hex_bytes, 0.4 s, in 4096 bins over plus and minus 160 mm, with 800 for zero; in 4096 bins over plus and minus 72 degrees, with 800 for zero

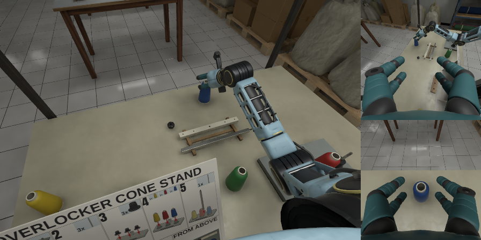R 117 473 598, -26 66 71, 94 0 34, 61, tips 19 -39 131, 19 38 131, -19 39 131, -19 -39 131. L -293 164 195, 67 49 55, 62 3 -78, 62, tips 19 39 131, 19 -39 131, -19 -39 131, -19 39 131. Base. Camera 602, 0 78 63, 100 0 0

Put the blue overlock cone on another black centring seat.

7DA8008EE80080080073880080080080080080080080080080080080080080080080080080071A800800800800800800800800800800800800800800800
